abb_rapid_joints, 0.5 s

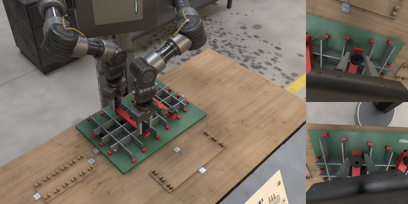R joints 95 3 -122 121 -60 -11 -19, 363 -76 85, 0 -1 -100, -67 74 0, 43. L joints 88 -3 -111 75 -69 4 17, 532 8 86, 0 0 -100, 48 -88 0, 43. Torso joints 828. Base. Camera 1477 -223 1124, -71 20 -68, 27 96 1
T_ROB_R: MoveAbsJ [94.8,3.5,-121.8,121.2,-60.4,-11.4,-18.6], vmax, fine, tool0;
T_ROB_R: g_MoveTo 42.7;
T_ROB_L: MoveAbsJ [88.4,-2.7,-111.1,74.5,-69.1,3.7,17.2], vmax, fine, tool0;
T_ROB_L: g_MoveTo 42.9;
Set_torso [827.9];
Set_base [0.0,0.0,0.0];

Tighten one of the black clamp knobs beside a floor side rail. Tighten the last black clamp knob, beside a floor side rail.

T_ROB_R: MoveAbsJ [97.3,1.9,-124.9,121.7,-56.4,-10.9,-86.2], vmax, fine, tool0;
T_ROB_L: MoveAbsJ [88.0,-2.7,-110.0,74.1,-70.3,3.2,86.4], vmax, fine, tool0;
Set_torso [826.5];
